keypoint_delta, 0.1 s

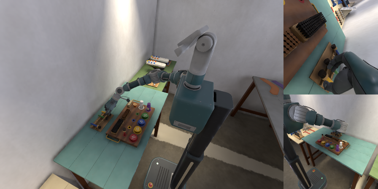R -252 896 815, -35 93 14, -41 -1 -91, 33, tips 15 23 125, 23 71 125, 6 71 125, -10 40 66, -21 39 59. Base. Camera 1754, 2 64 76, 100 -3 0

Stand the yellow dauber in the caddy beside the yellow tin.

R499519500497500492503500506t500505499i500499500m500499500r500500499l500500500 B500500500
